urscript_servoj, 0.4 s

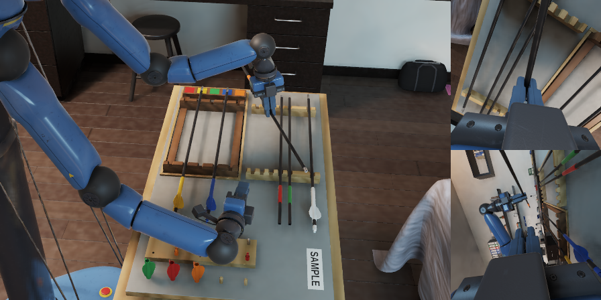R joints 10 24 51 89 -90 -16, 583 -75 175, 16 99 -1, 0 -1 -100, 8. L joints 9 32 77 3 -100 -80, 642 299 174, 15 -2 -99, -94 -33 -14, 8. Torso joints 794. Base. Camera 626 -1285 1229, -6 79 -61, 100 9 1
servoj([0.1689, 0.4110, 0.8863, 1.5544, -1.5771, -0.2790]) # right
rq_move(234) # right
servoj([0.1650, 0.5542, 1.3420, 0.0471, -1.7491, -1.3944]) # left
rq_move(234) # left
set_torso([0.794])
set_base([0.000, 0.000, 0.0000])

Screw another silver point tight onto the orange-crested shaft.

servoj([0.1590, 0.4206, 0.8604, 1.5683, -1.5761, -0.2958]) # right
rq_move(254) # right
servoj([0.1643, 0.5555, 1.3399, 0.0461, -1.7485, -1.8353]) # left
rq_move(255) # left
set_base([0.000, 0.000, -0.0001])
